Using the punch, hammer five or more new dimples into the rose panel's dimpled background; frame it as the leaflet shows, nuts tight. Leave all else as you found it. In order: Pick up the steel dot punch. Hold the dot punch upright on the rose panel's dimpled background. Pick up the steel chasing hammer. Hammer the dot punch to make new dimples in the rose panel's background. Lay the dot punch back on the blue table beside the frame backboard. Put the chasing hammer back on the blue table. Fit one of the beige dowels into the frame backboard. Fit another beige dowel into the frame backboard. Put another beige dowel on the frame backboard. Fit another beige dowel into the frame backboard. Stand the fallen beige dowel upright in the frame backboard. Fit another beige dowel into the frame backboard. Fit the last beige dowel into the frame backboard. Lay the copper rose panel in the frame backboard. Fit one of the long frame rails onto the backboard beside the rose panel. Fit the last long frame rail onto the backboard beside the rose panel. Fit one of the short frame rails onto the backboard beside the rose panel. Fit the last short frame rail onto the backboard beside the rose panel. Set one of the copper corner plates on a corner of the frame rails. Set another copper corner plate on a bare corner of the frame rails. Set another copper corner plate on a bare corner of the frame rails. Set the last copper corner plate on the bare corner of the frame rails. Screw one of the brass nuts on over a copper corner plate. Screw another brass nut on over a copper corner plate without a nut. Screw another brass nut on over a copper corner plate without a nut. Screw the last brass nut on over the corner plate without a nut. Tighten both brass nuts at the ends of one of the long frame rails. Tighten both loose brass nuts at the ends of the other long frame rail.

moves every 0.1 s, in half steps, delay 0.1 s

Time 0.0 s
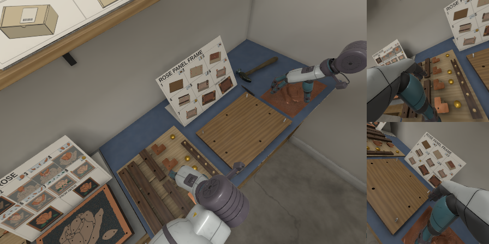C558 R598669377500600500416500555119t521486652i530630654m506630655e699580291 L483661281500600501584500446119t522514652i530370654m506370654e439610173

hold
Ri499500500m500498500
Ri497500500m500476498
Ri494500500m501446482
Ri493500499m502434454
Rm502452449
Rm502479463
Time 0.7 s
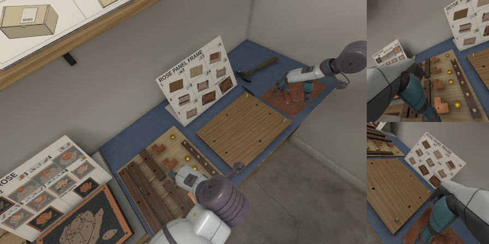C558 R598669377500600500416500555086t521486652i523626654m507560613e699580291 L483661281500600501584500446119t522514652i530370654m506370654e438610173

hold
Rm500498492
Ri499499500m500500494
Rt500503501i499496500 L486496471500502500500t500497501i500503501m500504500
Rt500507501i500493500 L467490425500506500500t500493501i500507501m500507500
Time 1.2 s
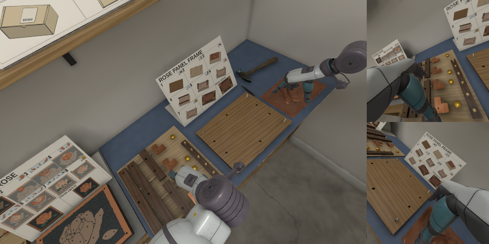C558 R598669378500600500416500555081t521487652i521621655m508554593e699580291 L482660279500600500584500445119t522513652i530371654m506371654e438610170

R470482500t500510501i500493499 L454486393500510500500t500490501i500510501m500510500e475500367
R425456503t500511501i500493499 L449486383500510500500t500489500i500510500m500511500e482502357
R394446504t500510500i500493499 L449488386499510498500t500490500i500510500m500511500e490506351
R384448501t500510500i500492500 L451494389499510498500t500490500i500510500m500511500e499514347
R388452485t500511500i500490496 L454490390500510500500t500490500i500510500m500511500e511516346
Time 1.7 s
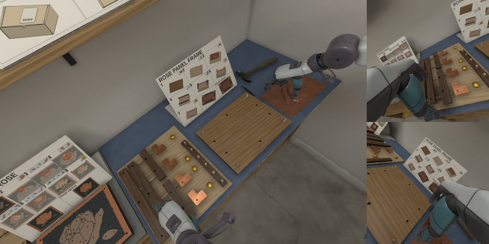C558 R578659378500600500416500555058t522503653i522609655m508554593e690577300 L469657249499600501578501438089t522497653i530388655m506387654e434612131

R392458465t500509498i501490490 L458490385499510498500t500489500i500510500m500511500e523520345
R402472438t500510493i502490486 L459494384499510498500t500489500i500511500m500511500e534522344
R415490414t502510486i503491485e476476508 L459498384499510498500t500489500i500511500m500511500e545522345
R433510398t502511482i502491490e462448493 L461502382500508500500t500490500i500511500m500511500e558526346
R452522391i502491496e457430479 L465502384500508500500t500491500i500511500m500511500e571526349
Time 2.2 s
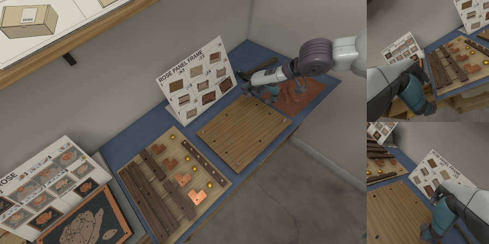C558 R553654360500600501417500555032t524521640i525591636m508554593e677567305 L458656218499600501572501431055t522481653i530405655m506405654e445618089

R472520414t500507493i501490499e471450481 L464504383500510500500t500491500i500506500m500505500e583526355
R490510460t500508498i500495500e491484491 L465508382499510498500t500492500i500506500m500505500e594528362
R499502496t500510500i500495500 L469508384499508498500t500498499i500505499
Ri500496500 L471510385499508498500t501488497i500512497m500507498
Rt500507500 L471514385500508500500t500499500i501500500m500501500
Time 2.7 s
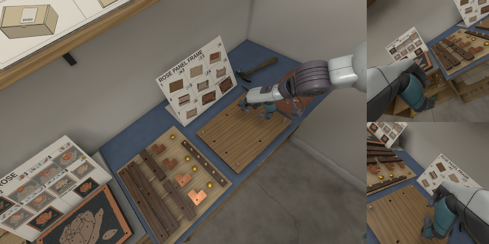C558 R550656349500600501417499555014t524533634i526581636m508554593e673560303 L449658186500600501566501425034t522470652i530417654m506414654e471626052

Rt501498499i501497499 L471516382500508500500t500497500i500501500m500501500
Rt501505497i502491496m500500497 L473518378500510500500t499504501i500494501m500498501
Rt500499500i500499500m500500501 L474518380499510498500t499502501e618520431
Rt499502501i499502501m500500501 L475520382497508500500e614522442
R500500500t500501500i500501501m500500501 L477522383498508501500e607520456
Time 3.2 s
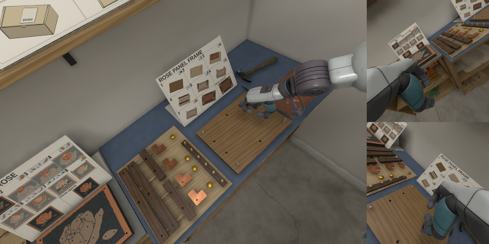C558 R550656349499600501417499555009t524536633i526577635m508554593e673560303 L442663153500600501559501419036t521470653i530414654m506414654e505631030

Rt500502500i500502500m500500501 L477524383500508500500e603518462
Ri500501500 L478526382499508498500e592514473
L481526383497508500500e587512476
L484528383497508500500e579516482
Rm500500499 L482526384500508500500e566514489
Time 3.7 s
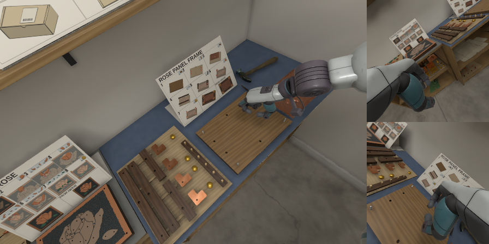C558 R550656349500600501416499555008t524538633i526578635m508554594e674561302 L437670121499600500553501415036t521470653i530413654m506414654e530636022

L484532383500508500500e557516493
L484534383497508500500e548516495
L485534382497508500500e544516495
L487532383497508500500e533512498
L488536385497506500500e524512499
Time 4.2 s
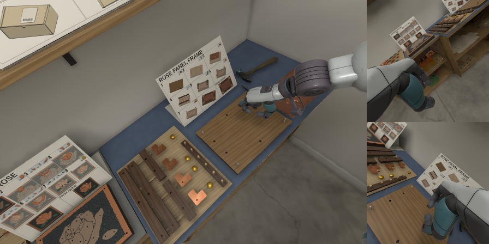C558 R550656349500600501417499555008t524538633i526578635m508554593e673560303 L433679089500600501546501411036t521470653i530413654m506414654e544640021

L489536384498506501500e520512500
L489536384500508500500e513510501
R500500500 L489536384499508498500e503506500
L488536385497508500500e498508501
L490494415e490498500
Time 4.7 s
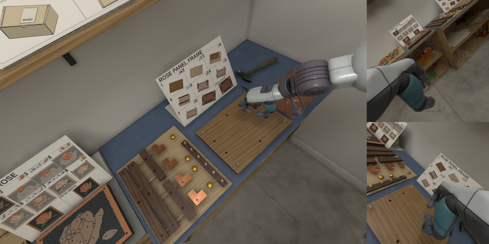C558 R550656349500600501417499555008t524538633i526578635m508554593e673560303 L430689057499600501539501408036t521470653i530413654m506414654e547644021

L494428462e486486498
L499414496
L501454504
hold
hold
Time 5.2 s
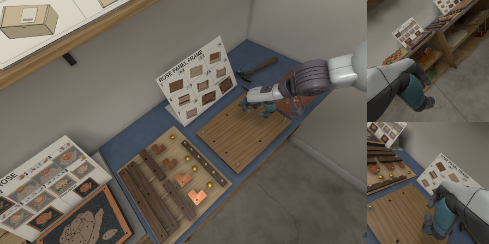C558 R550656349500600501417499555008t524538633i526578635m508554593e673560303 L430677052499600500539501408036t521470653i530413654m506414654e545641021

L498500501
hold
hold
L501498504
L500498503
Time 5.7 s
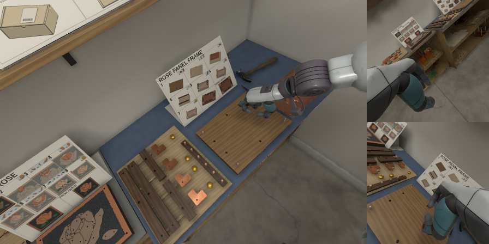C558 R550656349500600501417499555008t524538633i526578635m508554593e673560303 L430677052500600500539500408036t521470653i530413654m506414654e545641021

hold
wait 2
B501499497
B505497488
B510494476
B515491465
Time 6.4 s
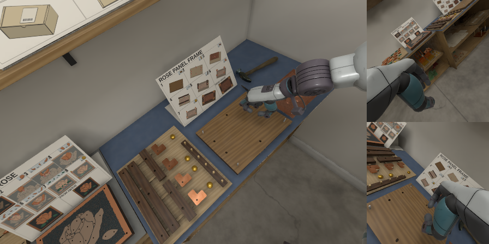C558 R553656351500600501418499557008t524538633i526578635m508554593e677560302 L427677057499600501537501407036t521470653i530413654m506414654e539641025

B519489455
B523486445
B526484437
B528482430
B530480426
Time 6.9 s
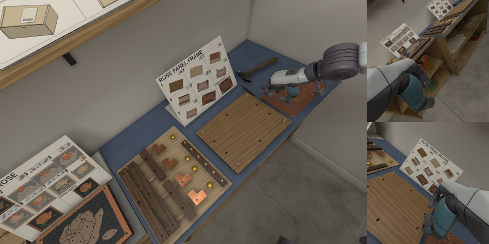C558 R584656370500600501431499572008t524538633i526578635m508554593e697560297 L402677107500600501518501402036t521470653i530413654m506414654e503641056

B531479423
B532479422
B531480423
B530481425
B528482430
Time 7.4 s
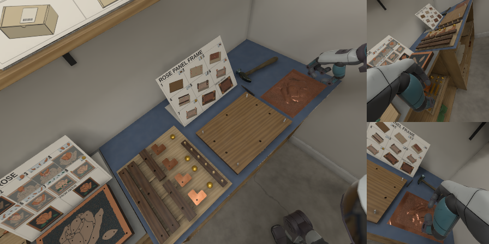C558 R635656386500600501454499589008t524538633i526578635m508554593e723560283 L385677187500600500488500401036t521470653i530413654m506414654e467641108

B526483436
B523485444
B520488452
B515491463
B511494474
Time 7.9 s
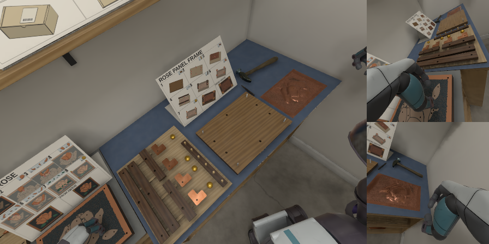C558 R676657388500600501475499597008t524538633i526578635m508554593e738560269 L388676248500600500467500406036t521470653i530413654m506414654e452641149

B506497486
hold
hold
hold
hold
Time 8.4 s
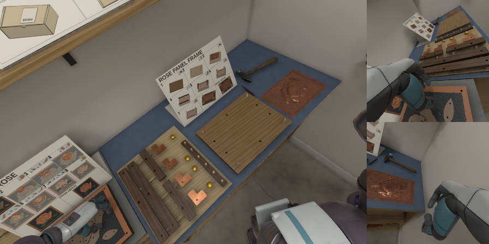C558 R682656387500600501478499598008t524538633i526578635m508554593e739560268 L390677257500600500464500407036t521470653i530413654m506414654e451641154

hold
hold
R500494500e508506497 L500494500e500480497
R499482498e516510495 L499486498e501452492
R502472499e522504496 L502474499e501436492
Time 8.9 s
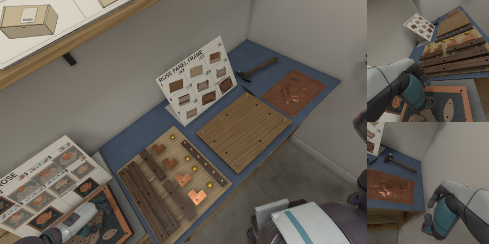C558 R682655387500600501478499598008t524538633i526578635m508554593e740561267 L390676257500600500464500407036t521470653i530413654m506414654e451636154

R502464499e522496496 L502464499e501428492
R500456500e519492496 L500456500e500428493
R500452500500500500500e518490494 L500452500e501432494
R498454501e515486497 L498456501e499442496
R500460500e512482499 L500460500e499448496
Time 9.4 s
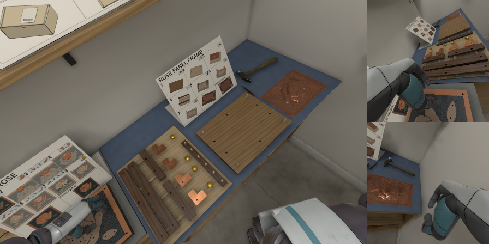C558 R682644387500600501478499598008t524538633i526578635m508554593e745559266 L390664257500600501464500407036t521470653i530413654m506414654e451618152

R500462500e512480499 L500462500e501452494
R500462500e510478500 L500462500e499452496
R500460500e510478500 L500460500503500500500e499452496
R500458500e510478500 L500458500e499452496
R500458500e510478500 L500460500e499452498
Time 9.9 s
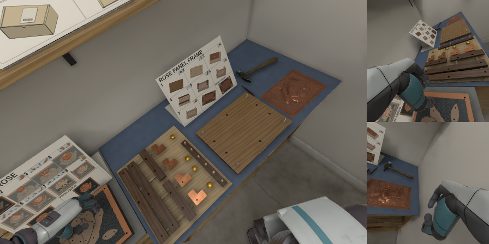C558 R682633387500600501478499598008t524538633i526578635m508554593e748553266 L390653257500600502464501407036t521470653i530413654m506414654e451605151

R498458501e510478500 L500460500e499452498
R500460500502500499500e510478500 L500460500e499454498
R500460500e510476500 L500458500e498454497
R500458500e510476500 L500458500e496452498
R500458500e510478500 L500460500e498452497
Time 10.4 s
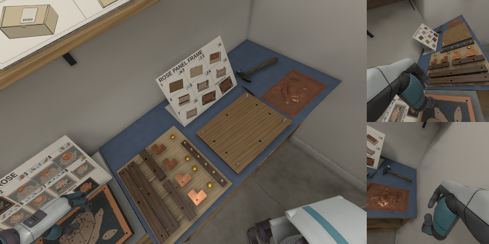C558 R682621387500600502478498598008t524538633i526578635m508554593e751547266 L390642257499600502464501407036t521470653i530413654m506414654e450592151

R500460500e511480502 L500462500e498454497
R500458500e511480502 L500458500e498452497
R500458500e511480502 L500458500e496452498
R500462500e512484503 L500462500e496452498
R500466500e514488505 L500464500e495450496
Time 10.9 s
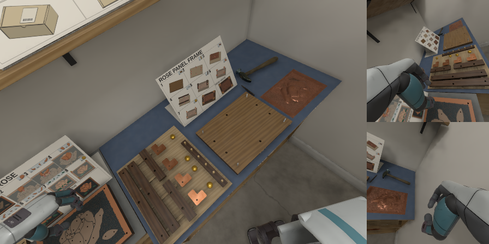C558 R682610387500600502478498598008t524538633i526578635m508554593e754542267 L390631257500600502464501407036t521470653i530413654m506414654e449579150

R500472500e513490508 L499468498e495450496
R498482501498500501500e513496511 L499478498497500500500e495454496
Re510506510 Le496466501
R500502503
L501502502
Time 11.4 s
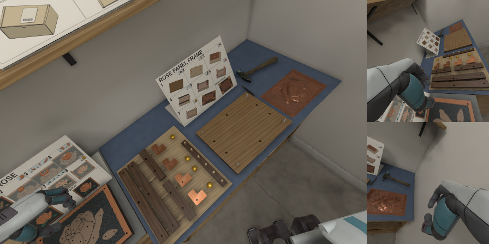C558 R682605387500600501479499598008t524538633i526578635m508554593e757542269 L390625257500600500464500407036t521470653i530413654m506414654e448569150

R500496500
hold
hold
hold
R500502500
